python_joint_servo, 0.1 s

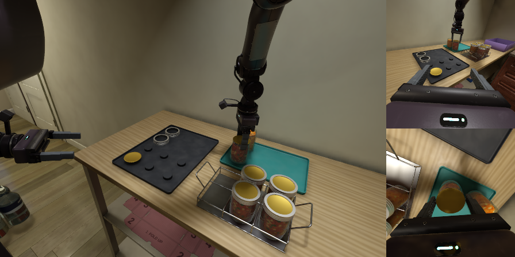R joints 55 93 -99 78 -46 10 4, 263 -633 95, 0 0 -100, 96 -27 0, 74. L joints 36 48 -110 109 16 18 30, 248 -62 155, 12 -98 -18, -99 -12 0, 100. Torso joints 932. Base. Camera -285 -307 476, 85 -20 -48, -22 -98 3
right.servo_j([0.953, 1.629, -1.729, 1.367, -0.808, 0.172, 0.076])
right.gripper.move(0.074)
left.servo_j([0.636, 0.839, -1.917, 1.901, 0.284, 0.313, 0.525])
left.gripper.move(0.100)
torso.move(0.932)
base.move(0.000, 0.000, 0.000)

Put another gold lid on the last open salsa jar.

right.servo_j([0.953, 1.630, -1.729, 1.370, -0.805, 0.169, 0.076])
right.gripper.move(0.078)
